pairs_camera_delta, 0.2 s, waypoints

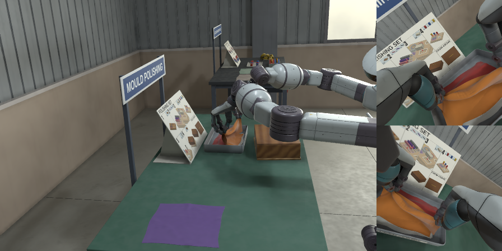R 275 -56 2049, 6 95 32, -91 -8 40, 0, tips 19 50 154, 30 60 154, 5 60 154. L 173 25 1915, 5 95 32, 91 8 -40, 0, tips 20 -45 151, 31 -55 152, 6 -57 153. Base. Camera 733, -6 -95 -31

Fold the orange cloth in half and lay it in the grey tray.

R: position x=+0 y=+0 z=+0 thumb thumb_x=+5 thumb_y=+26 thumb_z=-10 index index_x=-1 index_y=-15 index_z=-7 middle middle_x=+1 middle_y=-8 middle_z=-4 | L: position x=+2 y=-5 z=-3 thumb thumb_x=+3 thumb_y=-16 thumb_z=-5 index index_x=-2 index_y=+10 index_z=-5 middle middle_x=+1 middle_y=+4 middle_z=-2 | base forward=+0 left=+0 turn_left=+0.0
